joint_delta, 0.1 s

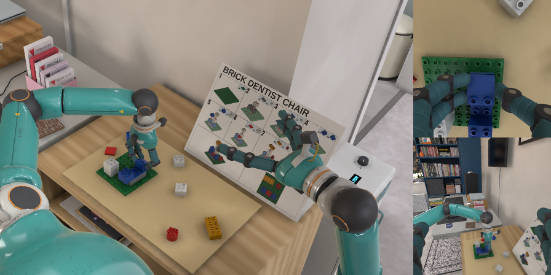R joints 95 49 24 125 100 -86 108, 389 -118 502, 31 95 -7, 95 -31 3, 126, tips 0 -75 146, 12 74 147, -12 74 147. L joints 102 76 -66 101 -92 89 -50, 550 271 61, 6 5 -100, -17 -98 -6, 25, tips 0 20 144, 12 -22 146, -12 -22 146. Torso joints 328. Base. Camera -302 -397 1140, 65 36 -67, 55 -83 9

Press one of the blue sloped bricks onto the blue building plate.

R500500499499499500499500t500500500 L495498498499497495499485t500474488i500523492m500521492 B500500500
